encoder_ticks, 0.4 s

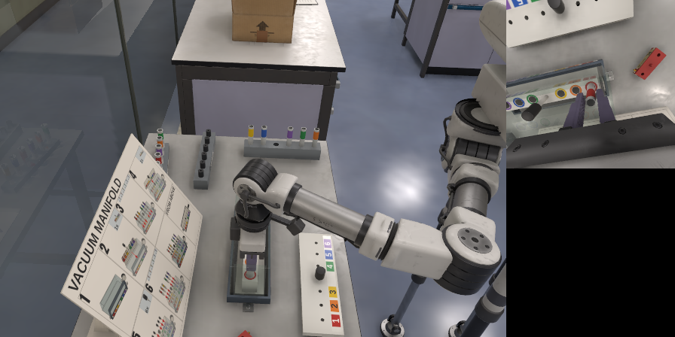R joints -72 94 84 97 84 95 154, 723 207 104, 0 -1 -100, 0 100 -1, 22. Torso joints 577. Base. Camera 724 775 827, 1 -77 -64, -100 -3 3
1229,3123,3002,3150,3009,3132,3805,22,577,0,0,2048

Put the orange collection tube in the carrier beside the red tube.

1232,3148,2976,3141,2982,3155,3806,28,577,0,0,2048
